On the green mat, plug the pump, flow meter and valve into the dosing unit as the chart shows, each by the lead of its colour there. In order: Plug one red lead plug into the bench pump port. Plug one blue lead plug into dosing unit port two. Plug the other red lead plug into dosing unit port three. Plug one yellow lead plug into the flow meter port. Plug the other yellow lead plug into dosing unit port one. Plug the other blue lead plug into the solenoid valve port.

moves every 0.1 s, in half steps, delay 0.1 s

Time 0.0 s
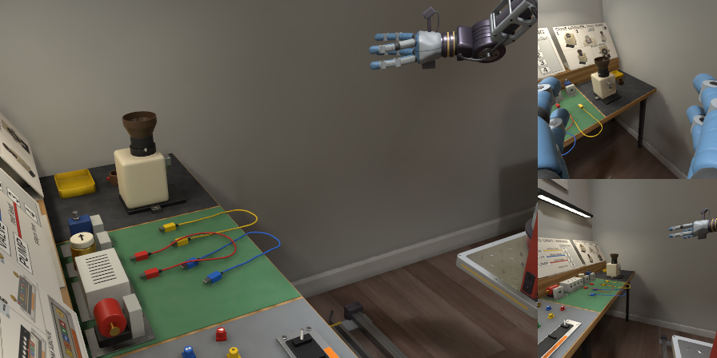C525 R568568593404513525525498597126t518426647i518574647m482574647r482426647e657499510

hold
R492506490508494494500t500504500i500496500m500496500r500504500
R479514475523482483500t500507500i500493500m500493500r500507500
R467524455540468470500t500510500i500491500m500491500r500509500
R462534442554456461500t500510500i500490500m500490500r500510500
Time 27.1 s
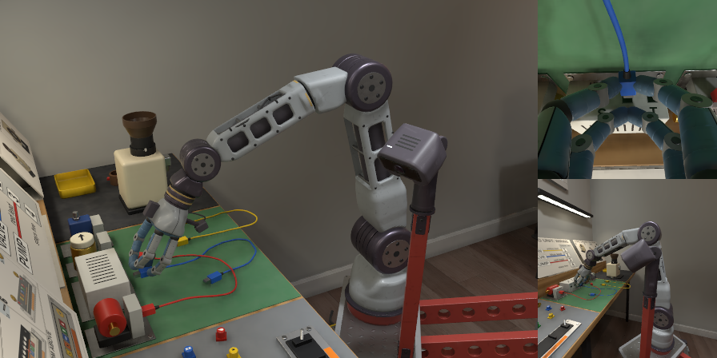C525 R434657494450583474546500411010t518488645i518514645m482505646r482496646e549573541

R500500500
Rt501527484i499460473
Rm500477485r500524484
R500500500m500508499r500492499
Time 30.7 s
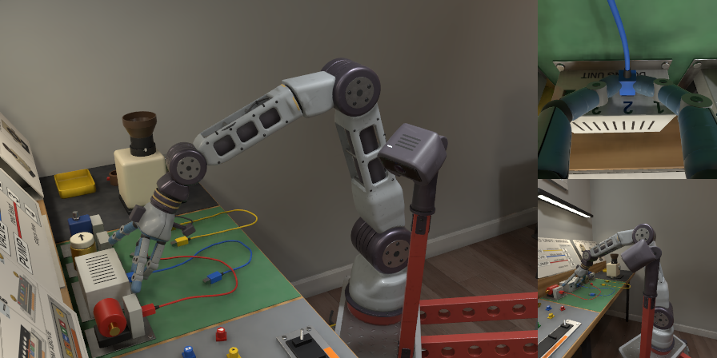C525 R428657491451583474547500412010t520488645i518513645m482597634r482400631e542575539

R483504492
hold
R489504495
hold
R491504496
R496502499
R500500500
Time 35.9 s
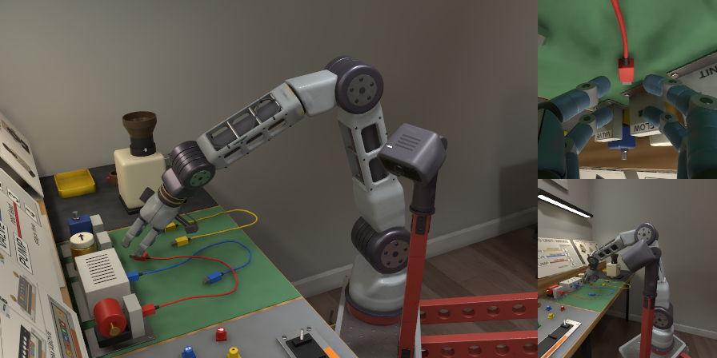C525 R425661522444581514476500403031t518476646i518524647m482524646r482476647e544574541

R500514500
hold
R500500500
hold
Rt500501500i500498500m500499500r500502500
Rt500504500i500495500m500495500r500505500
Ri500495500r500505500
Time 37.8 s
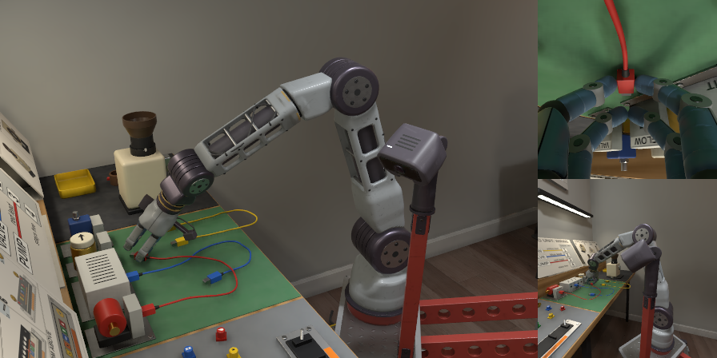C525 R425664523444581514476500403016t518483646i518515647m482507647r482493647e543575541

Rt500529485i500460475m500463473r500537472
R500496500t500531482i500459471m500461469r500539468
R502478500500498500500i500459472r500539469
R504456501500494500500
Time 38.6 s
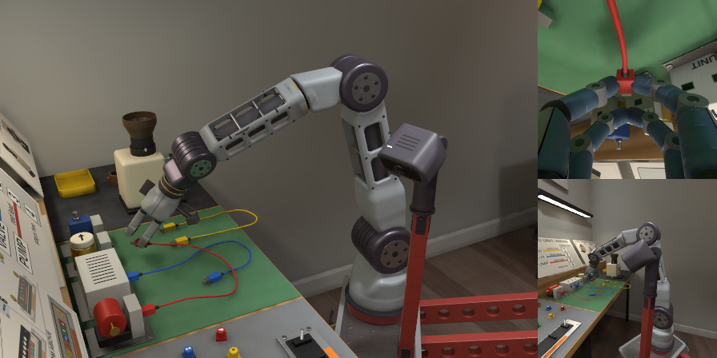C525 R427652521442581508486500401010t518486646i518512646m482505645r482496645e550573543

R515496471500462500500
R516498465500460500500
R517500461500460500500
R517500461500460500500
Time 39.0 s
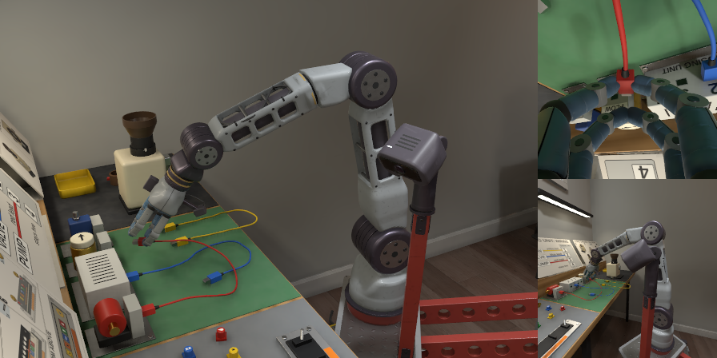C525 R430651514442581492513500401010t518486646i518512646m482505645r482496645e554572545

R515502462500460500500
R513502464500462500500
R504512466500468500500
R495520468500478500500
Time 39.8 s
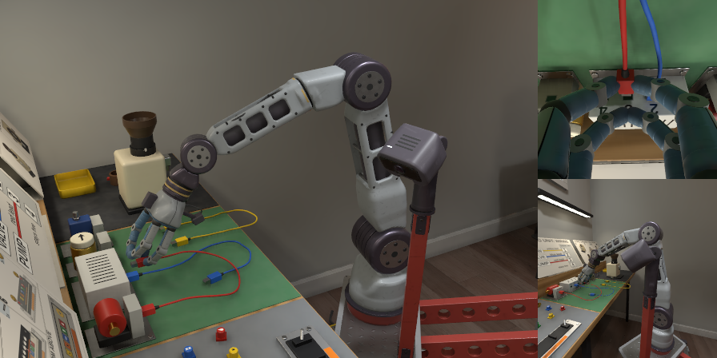C525 R431656502448581473546500411010t518486646i518512646m482505645r482496645e549573543

hold
hold
Rm500499498r500502497
Rm500511502r500489502
Rm500518506r500482506
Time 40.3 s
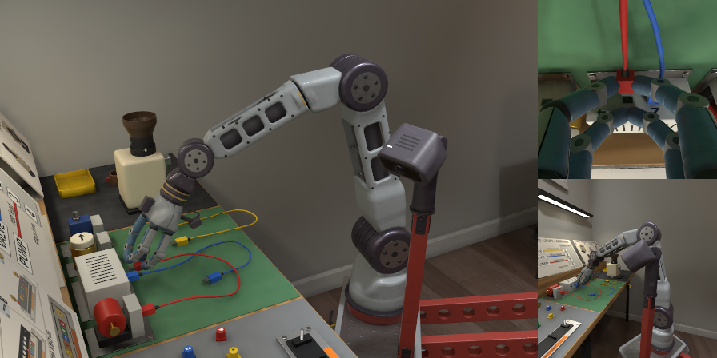C525 R430657501448581473546500411010t518486646i518512646m482507645r482493645e548573543

Rm500518505r500482505
Rm500518504r500482504
Rm500519502r500481502
Rm500519501r500481501
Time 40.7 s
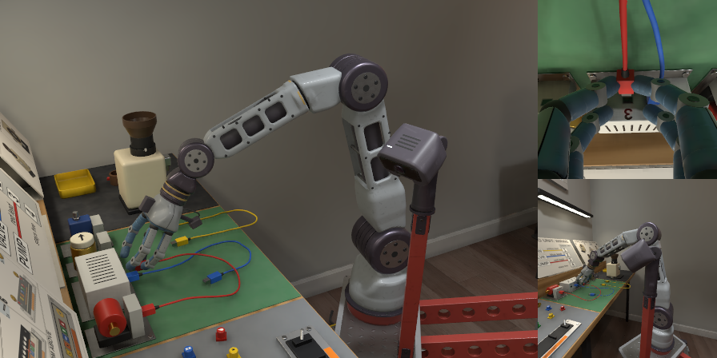C525 R430657501448581473546500411010t518486646i518512646m482531651r482470651e548573543

Rm500519500r500481500
Rm500519499r500481499
Rm500519498r500481498
Rm500519496r500481496
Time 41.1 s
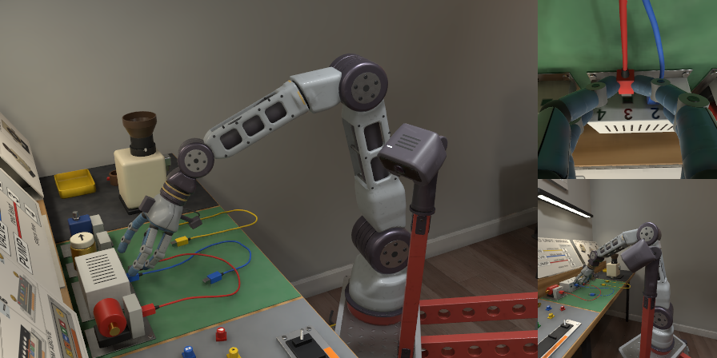C525 R430657501448581473546500411010t518486645i518512646m482552651r482449651e548573543

Rm500519495r500481495
Rm500509497r500490497
Rm500514495r500487495
Rm500518492r500482492
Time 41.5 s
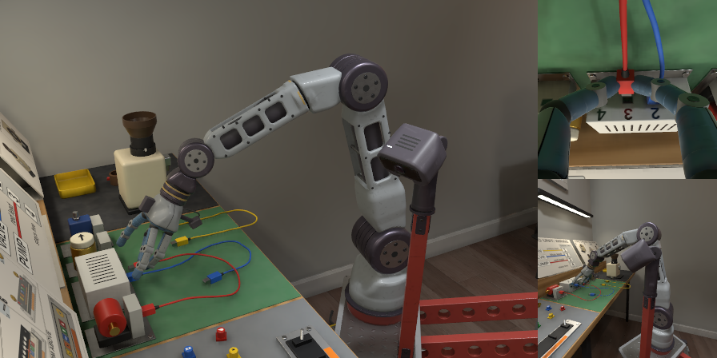C525 R430657501448581473546500411010t518486645i518512646m482572647r482429646e548573543

Rm500518491r500482491
Rm500517490r500483490
Rm500514491r500487492
Rm500510493
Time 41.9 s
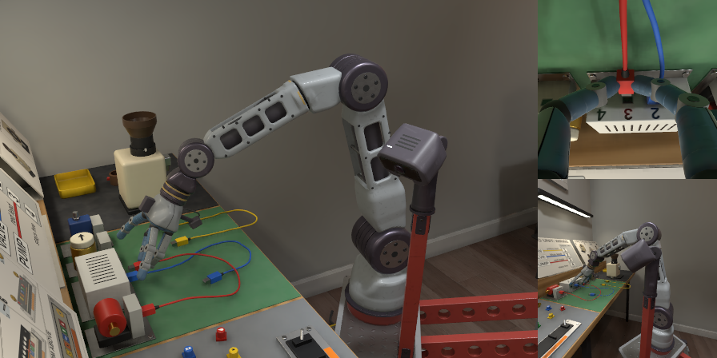C525 R430657501448581473546500411010t518486645i518512646m482594635r482407635e548573543

Rm500508494r500494496
Rm500506495r500494496
hold
hold
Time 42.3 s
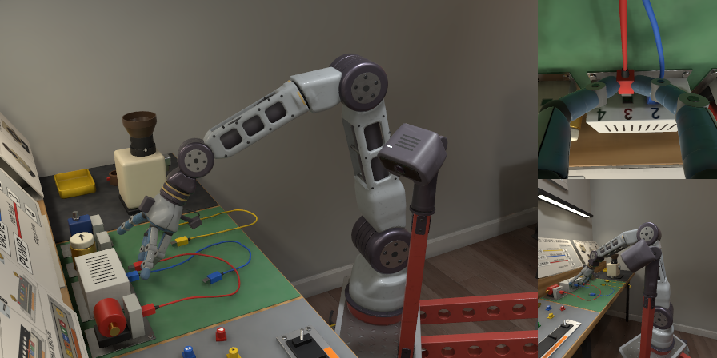C525 R430657501448581473546500411010t518486646i518512646m482602629r482400631e548573543

R491498494504500501500
R484496488505500503500
R480498487
R483500492
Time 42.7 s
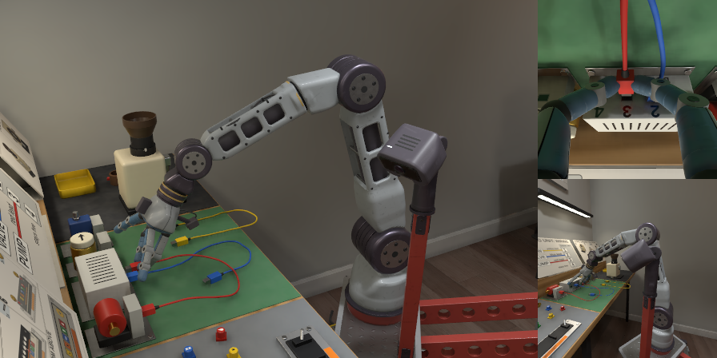C525 R427657499447581475546502411010t518486646i518512646m482603628r482398630e546574542

R483502494499500498500
R483502492497500497500
R481502492
R481504492
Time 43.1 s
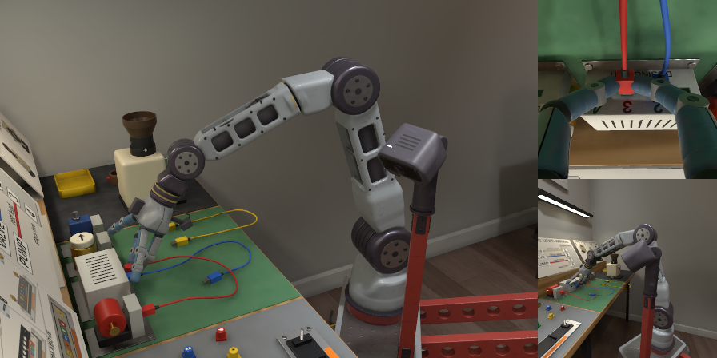C525 R425657498448582474546501411010t519486646i518511645m482603628r482398630e543575541

R481506493492500498500
R479506493486500497500
hold
hold
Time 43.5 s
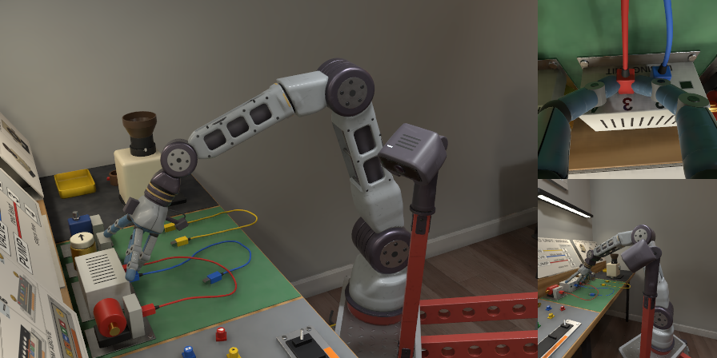C525 R423657498451582470546495411010t519486645i518512645m482603628r482398629e540575541

R489504495498500501500r500498498
Rr500497497
Rr500496496
hold
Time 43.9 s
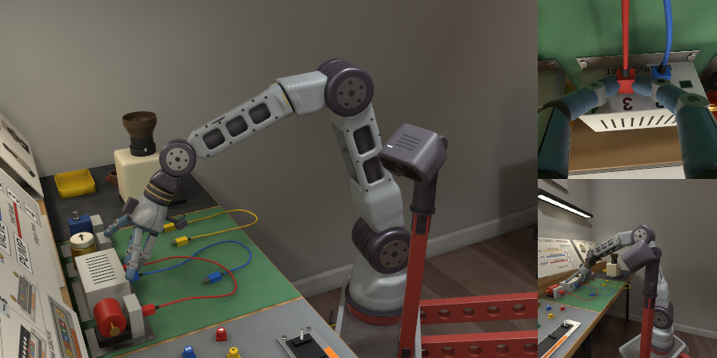C525 R423657498451582469546494411010t519486645i518512645m482603628r482395627e540575541

R494500499r500499500
R500498500r500502502
R502498500
R500498500
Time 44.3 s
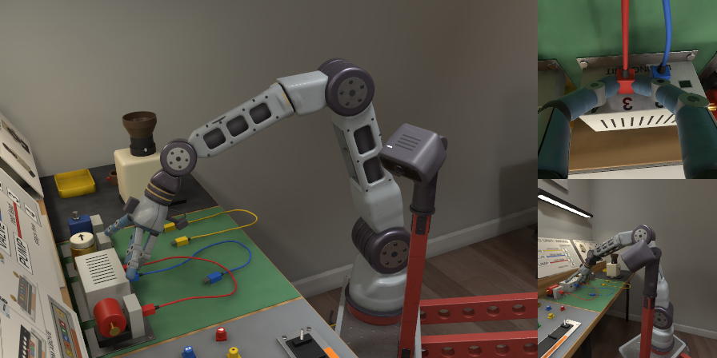C525 R423657498451581469546494411010t519486646i518512646m482603628r482397629e541575541

hold
hold
Rt500493499i500497497r500494494
Rt500483499i500508499
Rt500484499
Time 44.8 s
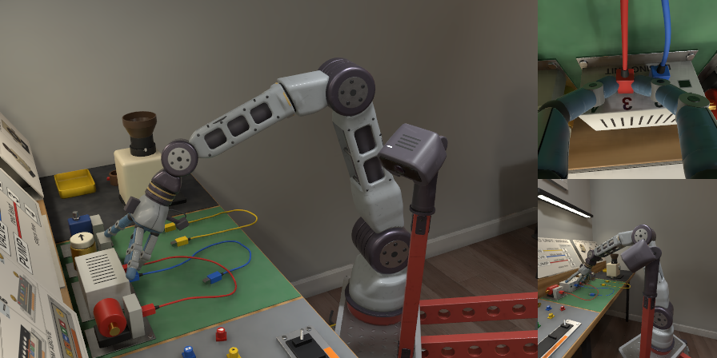C525 R423657498450581469546494411014t519483645i518512645m482603628r482396628e541575541

Rt500489500i500509499
Rt500503501i500504501r500500499
Rt500508501i500502503r500501501
Rt500508501i500495502
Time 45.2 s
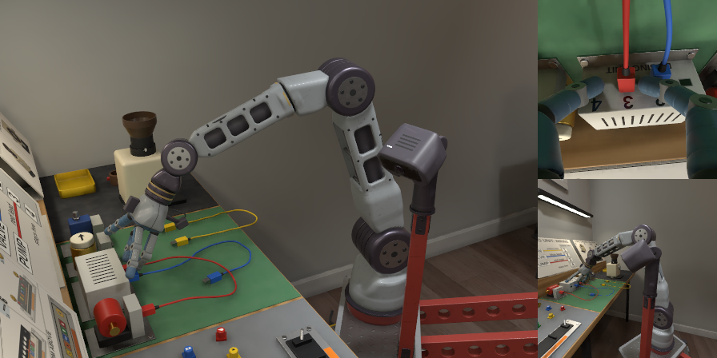C525 R423656498450581469546494411031t519472645i518518644m482603628r482395627e541575541

Ri500492502
Rt500503500i500492501r500499499
Ri500497501
Ri500501499
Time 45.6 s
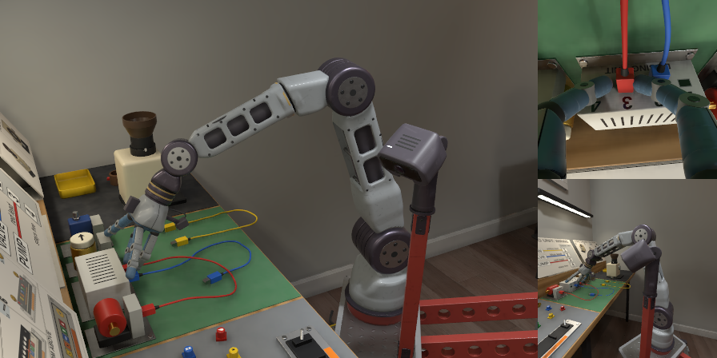C525 R423656498450581469546494411018t519479646i518513647m482603628r482397628e541575541

Ri500505498
R500498500i500508498
R502484500i500508498
R503470503i500507499
R505466503t500499500i500502501
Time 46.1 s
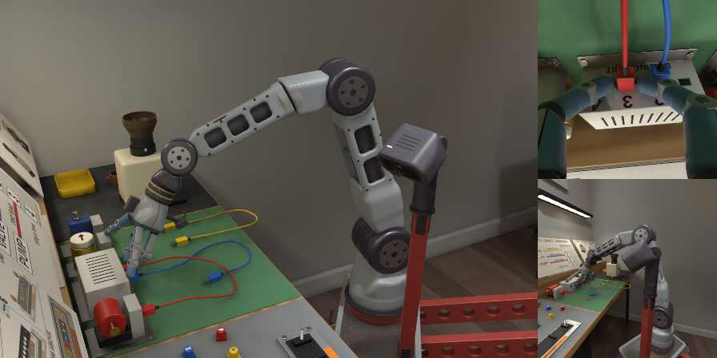C525 R424655498450581469546494411025t519479646i518520645m482603628r482397628e542575542

R503470503i500497502
R502480500i500495502
Ri500495501
hold
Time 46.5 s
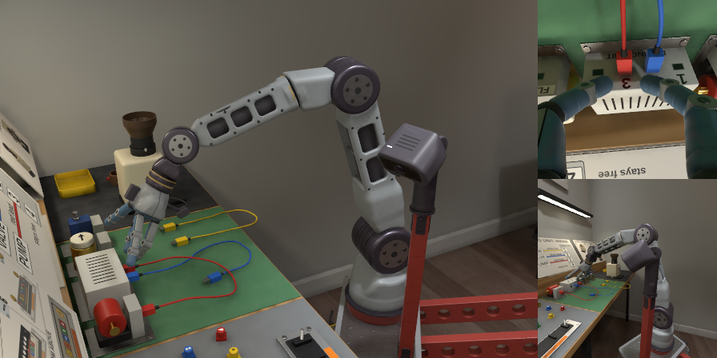C525 R424649498450581469546494411025t519479646i518520646m482603628r482397628e544574542

Rt500501500
R501500502t500497501i500507500m500470518r500529518
R510500517m500466518r500535518
R521500534502500500500m500468514r500533514
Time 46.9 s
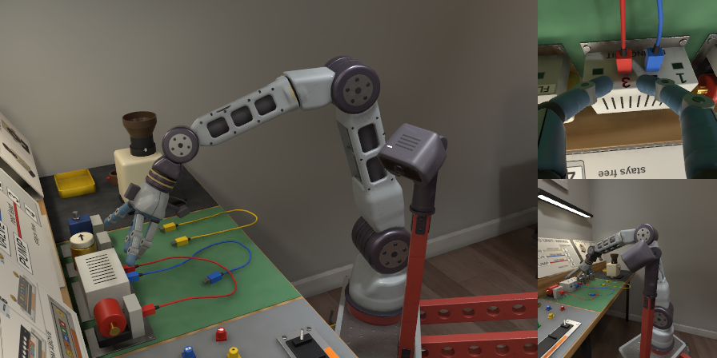C525 R424649498450581469546494411024t519478646i518518647m482597633r482402633e544574542

R530500548502498500500t500479500m500480504r500519503
R534500555502498500500m500486501r500512500
R535500560502498499500t500487500m500488501r500511500
R534500557504498499500t500500499m500489500r500510500
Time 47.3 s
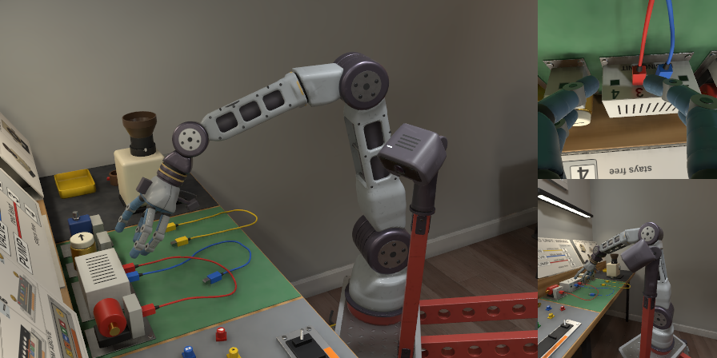C525 R429649507450581469547495412048t519460647i518524647m482562646r482438647e550573545

R534500555t500506500m500489500r500511500
R534500555504498501500t500509500m500489500r500511500
R536500558t500510500m500489500r500511500
R534502557502496499500t500511500m500489500r500511500
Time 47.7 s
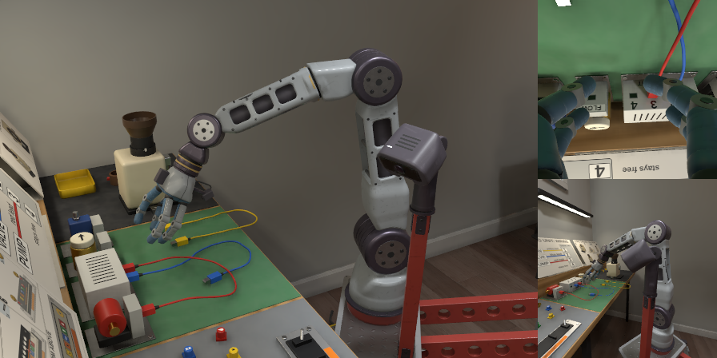C525 R437649519451582470548497412045t519463647i518524647m482548647r482451646e558571548

R534502557502496499500t500505500m500489500r500511500
R534502557504498501500t500505500m500489500r500512500
R534510555504498501500t500504500m500488500r500512500
R531518552m500489500r500512500
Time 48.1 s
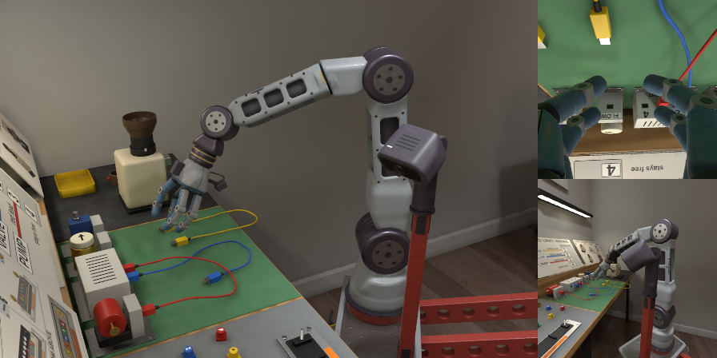C525 R444650532451582471550499413034t519474647i518524647m482533647r482466647e567571550

R526524545t500508498i500489497m500490498r500510498
R521520534502500499500t499500500i500500499m500499500r500501500
R510512519t500498500i500502500m500499500r500501500
Rr500500501
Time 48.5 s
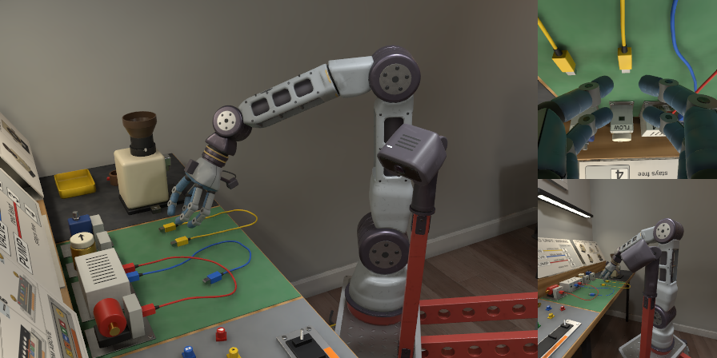C525 R449654541452583471551500414026t518478646i518520645m482525646r482475646e569570550

hold
hold
R493512494
R486526491
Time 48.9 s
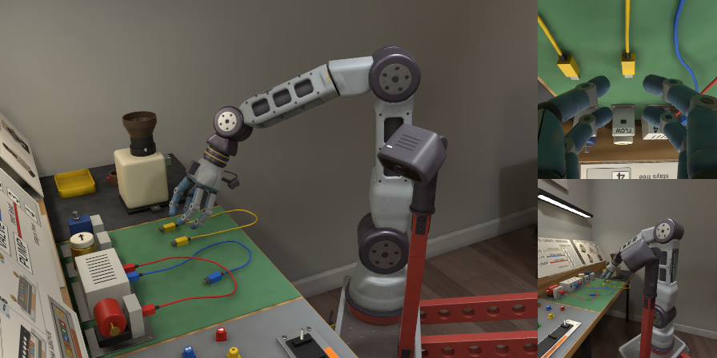C525 R449655541452583471551500414032t519476646i518523646m482524646r482476647e568570550

R483540486
R483540486
R488536491
R495526497
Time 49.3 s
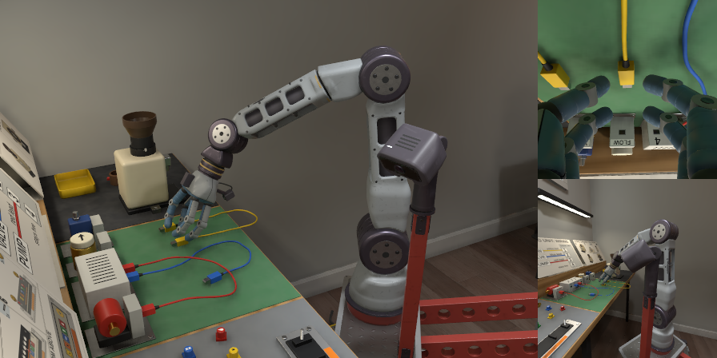C525 R446662538452583471551500414032t519476646i518523646m482524646r482476647e563571550

R500516500
hold
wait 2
Rt500503500i500498500m500497500r500503500
R498498500t500504500i500496500m500496500r500505500
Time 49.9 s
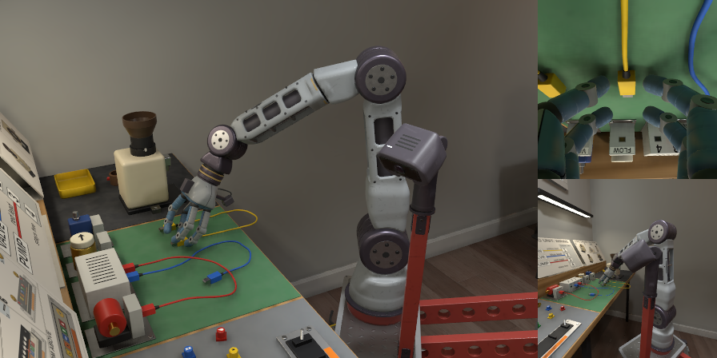C525 R446665538452583471551500414031t519476646i518523646m482524646r482476647e561571550

Rt500504500m500496500r500505500
Rt500504500i500496500m500496500r500505500
Rt500504500i500496500m500496500r500505500
Rt500504500i500496500m500496500r500505500
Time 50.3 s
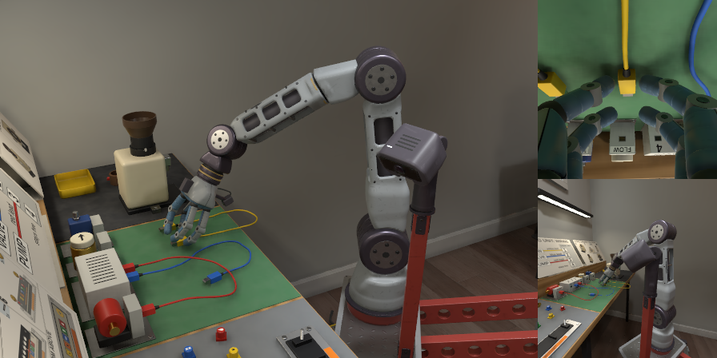C525 R445664538452583471551500414021t519482646i518518646m482519646r482482647e561571550

Rt500504500i500496500m500496500r500505500
Rt500504500i500496500m500496500r500505500
Rt500504500i500496500m500496500r500505500
Rt500499500i500501500m500496500r500505500
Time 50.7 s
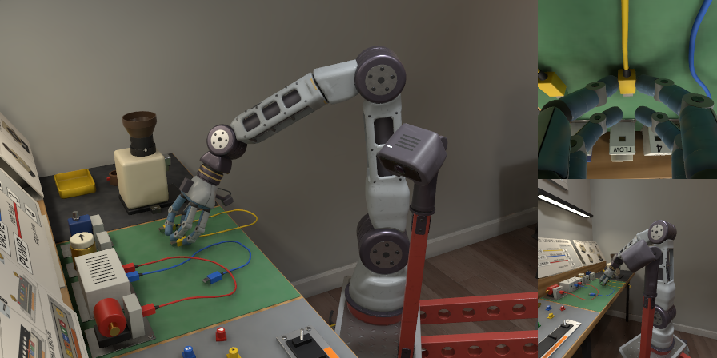C525 R446664538452583471551500414014t519485647i518516647m482514646r482488647e561571550

Rm500496500r500505500
Rm500496500r500505500
Rm500496500r500505500
Rm500496500
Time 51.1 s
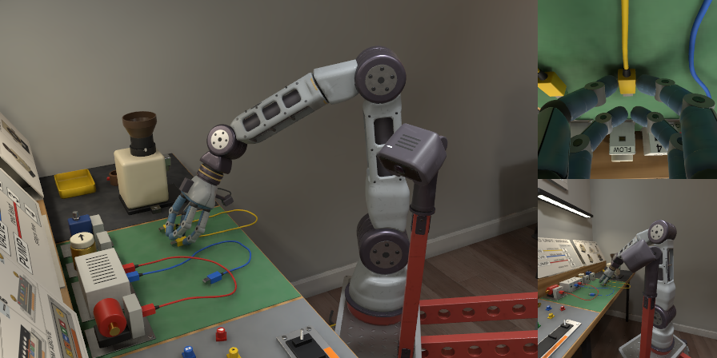C525 R446664538452583471551500414017t519484647i518517646m482510646r482494647e561571550

Rm500496500
Rm500497500
Rt500512495i500483493m500483491r500518490
Rt500501500i500499500m500498499r500502499
Rt500503499i500495499m500492497r500508497
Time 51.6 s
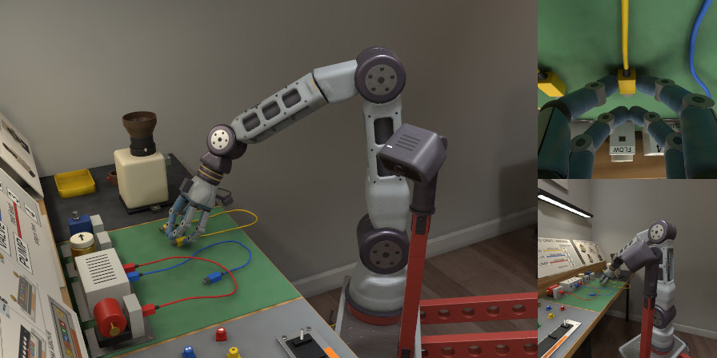C525 R445664538452583471551500414013t519486646i518514646m482507646r482496647e561571550

Rt500515493i500478490m500476487r500524486
Rt500527485i500463477m500462473r500538471
Rt500530483i500460473m500459468r500542466
R500488500m500459468
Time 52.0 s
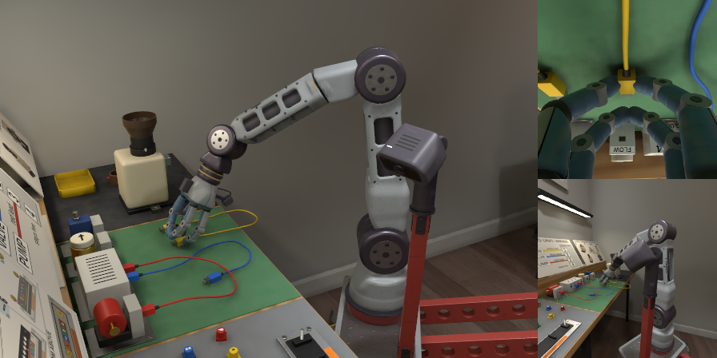C525 R445664538452583471551500414011t519487645i518513645m482506646r482496646e561571550

R500466500
R485450492500502502500
R457450482500504500500
R427460469500506500500
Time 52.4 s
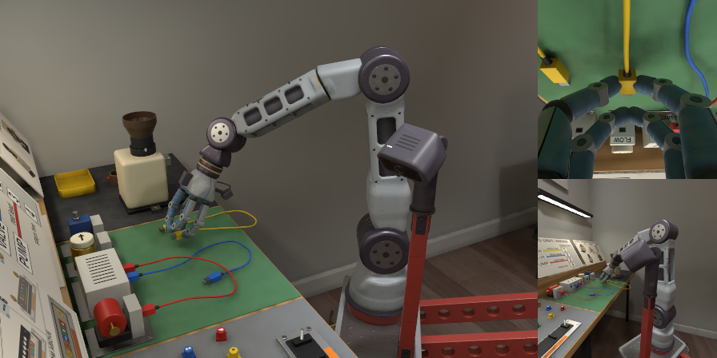C525 R444657537451582472550500413010t519487645i518514645m482506646r482497646e561571550

R408472462500506500500
R407488460500504500500
R414506463500504500500
R433518472
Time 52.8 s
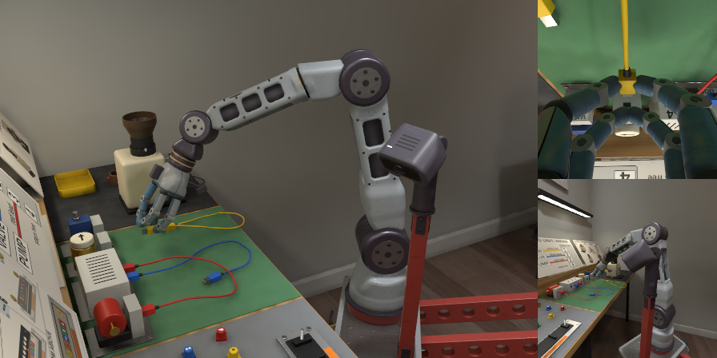C525 R426653530451583474547500412010t519488645i518514645m482506646r482497646e545574549

R454528479
R474526488
hold
R498502500
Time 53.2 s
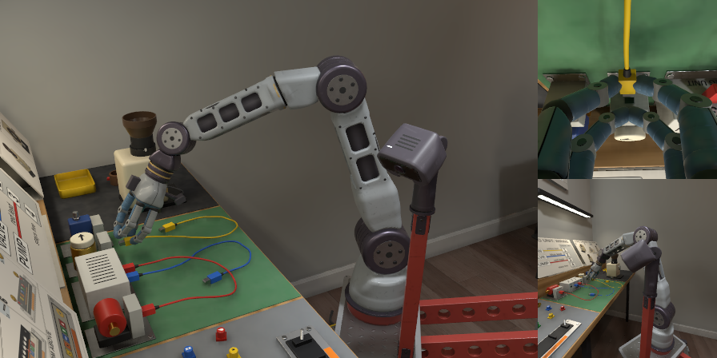C525 R417658526450583474546500411010t519488645i518514645m482506646r482497646e538576548

hold
R500500500
Rt500528483m500496496r500505495
Rm500510501r500492500
Rm500518505r500482505
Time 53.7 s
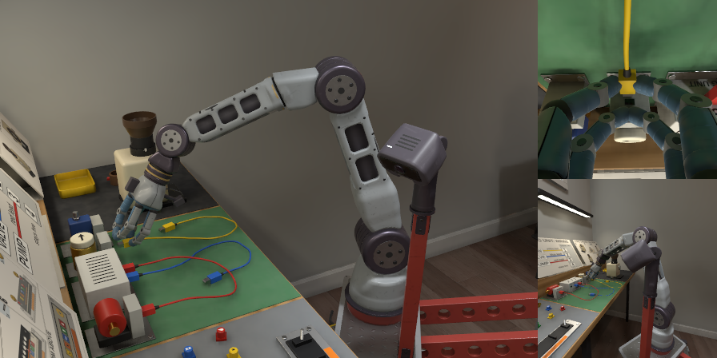C525 R417658526450583474546500411010t519488645i518514645m482506646r482496646e538576548

Ri500460473m500518505r500482505
Rm500518504r500482504
Rm500519502r500481503
Rm500519501r500481502
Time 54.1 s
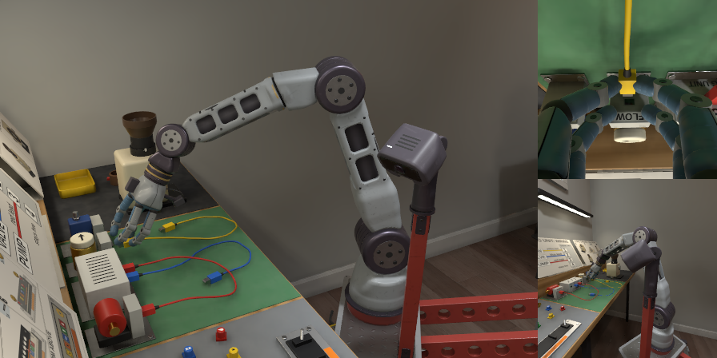C525 R417658526450583474546500411010t519488645i518514645m482528651r482475651e538576548

Rm500519500r500481501
Rm500519499r500481499
Rm500519497r500481498
Rm500519496r500481497
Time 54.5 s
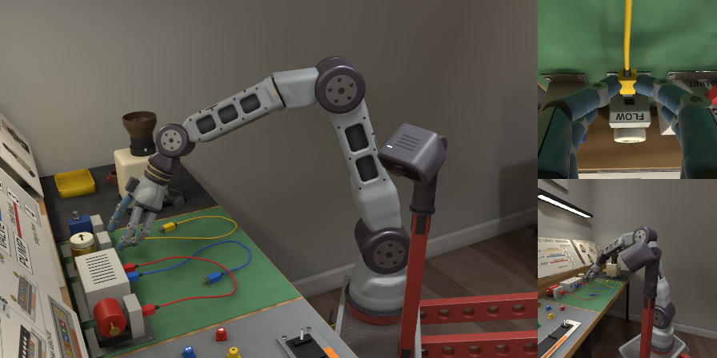C525 R417658526450583474546500411010t519488645i518514645m482552651r482451652e538576548

Rm500519495r500481495
hold
Rm500510497r500486495
Rm500515494r500483493
